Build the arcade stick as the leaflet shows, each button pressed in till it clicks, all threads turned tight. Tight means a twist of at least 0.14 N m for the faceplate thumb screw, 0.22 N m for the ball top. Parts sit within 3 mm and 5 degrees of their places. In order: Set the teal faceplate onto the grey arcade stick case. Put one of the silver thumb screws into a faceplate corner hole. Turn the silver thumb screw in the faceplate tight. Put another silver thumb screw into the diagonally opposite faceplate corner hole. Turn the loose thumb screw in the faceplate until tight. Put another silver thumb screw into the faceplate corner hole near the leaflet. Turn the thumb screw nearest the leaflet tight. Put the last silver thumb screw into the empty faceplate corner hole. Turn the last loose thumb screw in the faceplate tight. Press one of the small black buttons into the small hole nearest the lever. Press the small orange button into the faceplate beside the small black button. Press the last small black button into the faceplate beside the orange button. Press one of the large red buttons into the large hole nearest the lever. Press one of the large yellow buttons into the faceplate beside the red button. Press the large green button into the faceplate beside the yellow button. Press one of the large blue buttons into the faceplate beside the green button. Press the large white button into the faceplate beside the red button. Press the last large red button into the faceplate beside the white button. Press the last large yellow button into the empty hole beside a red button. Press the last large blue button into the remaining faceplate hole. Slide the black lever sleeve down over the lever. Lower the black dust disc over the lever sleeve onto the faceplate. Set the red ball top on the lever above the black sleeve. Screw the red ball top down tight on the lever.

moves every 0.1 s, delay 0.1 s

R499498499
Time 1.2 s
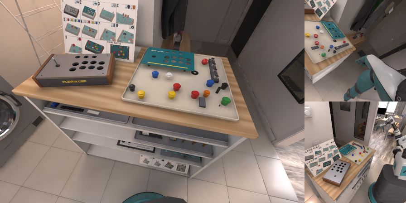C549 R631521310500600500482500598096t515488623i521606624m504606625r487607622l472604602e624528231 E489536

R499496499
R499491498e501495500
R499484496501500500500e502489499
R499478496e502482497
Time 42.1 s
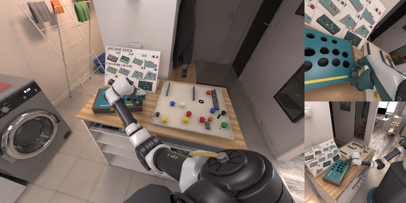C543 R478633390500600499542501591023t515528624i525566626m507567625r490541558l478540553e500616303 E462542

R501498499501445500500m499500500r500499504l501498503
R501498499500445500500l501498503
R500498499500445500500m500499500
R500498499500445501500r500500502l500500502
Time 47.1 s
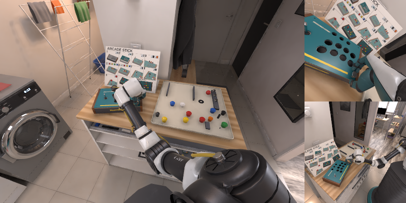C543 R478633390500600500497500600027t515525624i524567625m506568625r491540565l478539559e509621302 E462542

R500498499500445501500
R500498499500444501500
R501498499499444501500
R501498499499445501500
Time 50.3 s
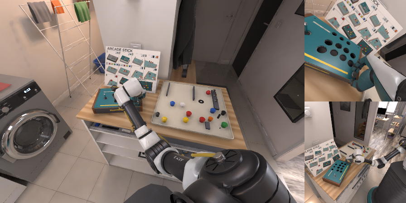C543 R478633390500600499497501600023t514528624i523566625m506567625r491540558l478540553e509621302 E462542

R500498499500445501500i501501500r499499504
R500498499500445501500r500501504l500501503
R501499499500445501500m500501500r500501504
R501498499499445501500l500500503
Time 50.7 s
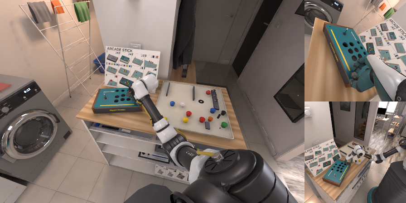C543 R478633390501600500430500571025t515527624i524567625m506567625r490540563l478540556e526620309 E462542

R501497500499445501500t500503500i500496500m500495500r500500502l501499503
R500497500499445501500m500495500
R500498500499448501500t500503501i500496500m500495500
R500497499499467501500t500503501i500496500m500495500
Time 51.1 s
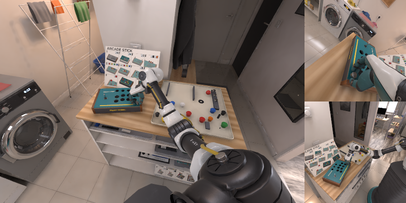C543 R478633390501600500400501505020t515529624i524564625m506564625r490540566l479539560e531610320 E462542

R500497498500492501500t500503500i500496500
R501498497500521500500t500501500i499500500m501500500
R501498498500541500500t501506498i499499499m500499499r500500499l500500499
R500498498500553500500t502512496i499496498m500495497r500500497l500500497
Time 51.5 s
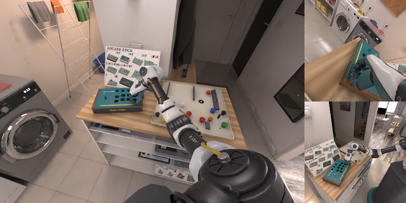C544 R479633390500600500400500504017t515530625i524562625m507562626r490540566l479539560e530607323 E462542

R499498498500555500500t502516494i499493497m499492496
R498498498500555500500t501514495i499493498r500500497
R498498498500555500500i499493498m499491497r500500497l501501497
R498497498501555499500
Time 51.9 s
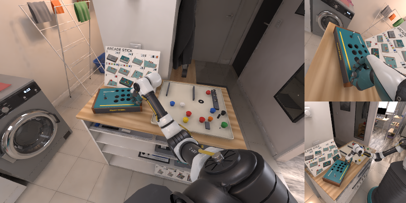C543 R478633390500600499429500570013t515533623i523561624m506562625r490540563l479539557e531618312 E462542

R499498498501555499500t502514496r500500497
R499498498500555499500r500500497l500500498
R499498498500555499500
R498498498500556499500r500501497l500500498
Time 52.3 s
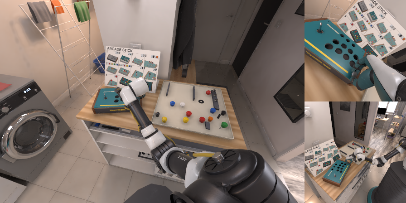C543 R478633390499600500495500600012t515533623i524561625m505561625r490540559l479540554e515622303 E462542

R498498498500556499500
R498498498499556499500
R498497498499552499500r499501499l500501499
R499497498500534499500
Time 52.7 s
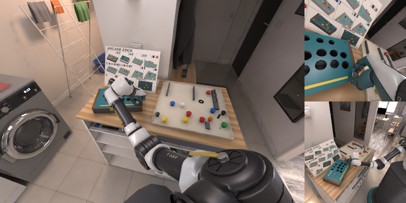C543 R478633390499600500564501577012t515533623i524561625m505561625r490541557l479540552e499615304 E462542

R499497498500515499500
Rt502513496i498493498r500502499l500501499
Rt501510497i499494498m501493497
Rt501512496i498493498m500492496
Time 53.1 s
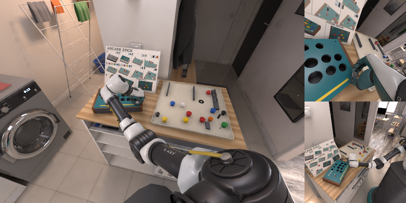C544 R478633390500600501579500561013t515533624i524561625m505561625r490542556l478542551e495610307 E462542

Rt501506498i499496499m500496498r500499500
R499498497500497500500t499500500i500499500m499500500l500499501
R499498497499485500500t500498500i500502500m500502500
R500498497499466500500t500496500i500504500m500504500
R500498498500452500500t500495500i500504500m500504500
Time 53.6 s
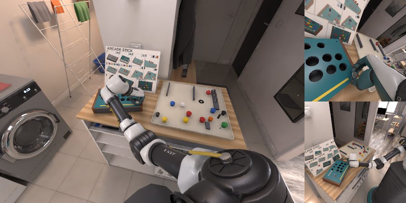C544 R478633390500600500575500566015t515533624i524563625m505563626r490542556l478541551e495611306 E462542

R501499498501446500500
R501498499500445500500t500498500i500501500
R501498499500445500500t500499501m500501500r500498503l501499503
R501498499500445500500t500498501i500501500r500499506
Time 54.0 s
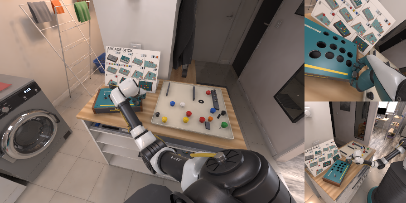C543 R478633390500600499516501599024t515528624i524567625m505567626r490542556l478541552e507620302 E462542

R501498499500445501500m501501500r500499505
R501498499500445501500l501498503
R501498499500445501500r500500502l501498503
R500498499500445501500r500500502
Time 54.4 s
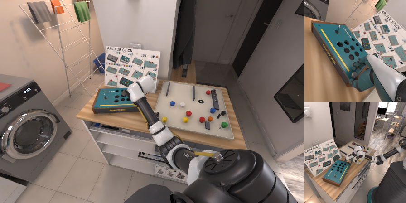C543 R478633390501600500445500583026t515526625i524568625m506568626r490540561l479540555e524621308 E462542

R500498500499445501500r500500502l500500502
R500498500499445501500t500506500i500495500m500494500r500500503l500501503
R501498500499445501500l500501502
R500497499499457501500i500495500m500494500r500500502
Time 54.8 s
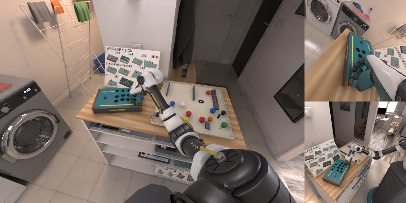C543 R478633390501600500403501523025t515527625i524567626m506567626r490540564l479538558e532612319 E462542

Rt500501499i500499499m500499499
R500497498500507500500t501506498i499498499m500497498
R501497498500533500500t501513496i499495498m500495497r500500497l500500498
R501498497500548500500t502518494i499493498m500493497l501500497
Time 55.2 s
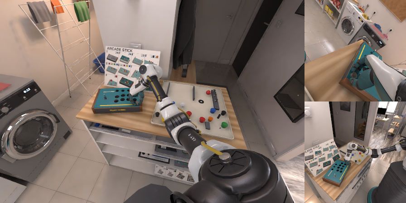C544 R478633390500600500400500490017t515530624i524562625m506562625r490540566l479539559e529606324 E462542

R499498497500554500500t502516495m499492497
R498498497501555500500i499493498r500500497l501501497
R498498498501556500500t503514496r500500497
R498498498501556500500l500500498
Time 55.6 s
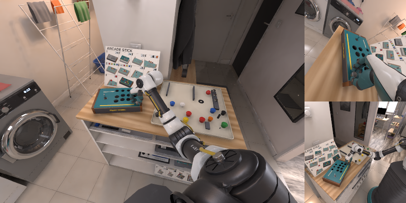C544 R478633390500600499417500555013t514533624i524561624m506562625r490540563l479539556e532617313 E462542

R499498498500556500500r500500497l500500498
R499498498500556499500
R498498498500556499500r500501497l500501498
R498498498500556499500
